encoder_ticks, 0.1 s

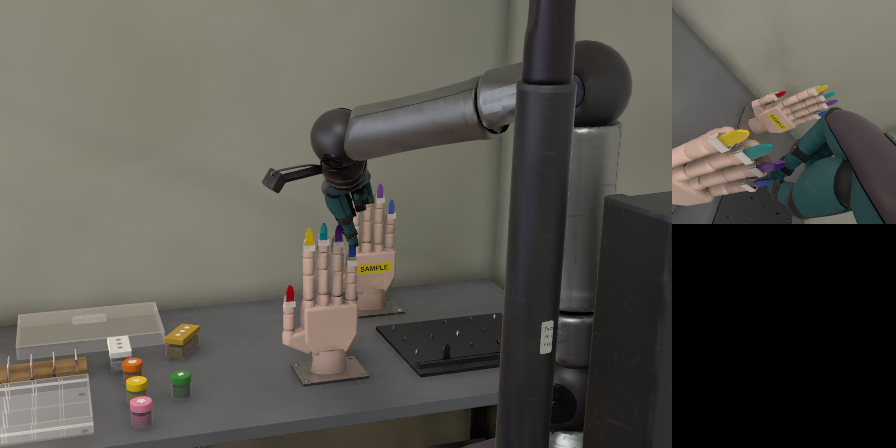R joints -38 1 -11 104 -51 57 57, 497 74 229, 7 -35 -93, 97 -21 16, 0, tips 16 39 124, 17 52 126, 7 45 62, -10 42 56, -22 41 51. Torso joints 538. Camera -708 657 616, 88 -40 -27, -42 -91 1
1621,2062,1925,3235,1467,2692,2692,0,16,39,124,17,52,126,7,45,62,-10,42,56,-22,41,51,538

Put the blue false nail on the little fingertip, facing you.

1623,2068,1925,3246,1460,2678,2704,0,17,48,121,18,43,123,7,45,63,-10,42,57,-21,41,51,538
